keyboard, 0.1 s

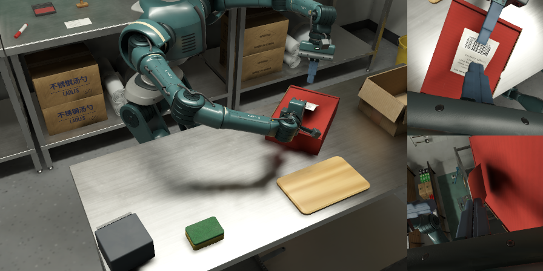R 335 864 1152, 43 24 87, -11 97 -22, 0. L 362 788 1206, -11 94 -32, -96 -2 29, 0. Base. Camera 994, 0 65 76, 100 0 0

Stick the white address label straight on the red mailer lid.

R> a1 f6 L> d3 f20 w5
